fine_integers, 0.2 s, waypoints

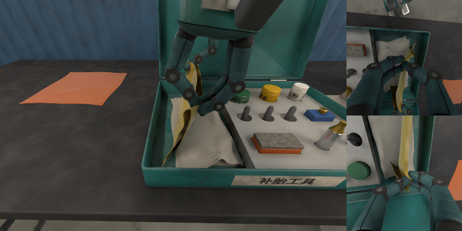R 483 -234 121, 6 11 -99, 44 89 13, 0, tips 0 4 141, 12 16 144, -12 18 145. L 336 -150 120, 5 10 -99, 44 89 12, 0, tips 0 3 140, 12 -7 144, -12 -7 144. Base. Head -26 37. Camera 186 -38 234, 72 -35 -61, -43 -90 0
48299,-23406,12087,7083,30212,1883,0,0,401,14113,1151,1575,14447,-1151,1837,14513,33590,-14960,11996,7068,30320,1761,0,0,323,14019,1151,-708,14431,-1151,-695,14427,0,0,0,-4495,6501

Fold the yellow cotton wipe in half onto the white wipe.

48670,-22636,14182,7110,30337,1226,0,0,2427,12575,1152,-90,13721,-1151,-324,13647,33961,-14191,14092,7097,30442,1101,0,0,-1387,12955,1151,1078,13507,-1151,988,13495,-1,-20,1,-4489,6500
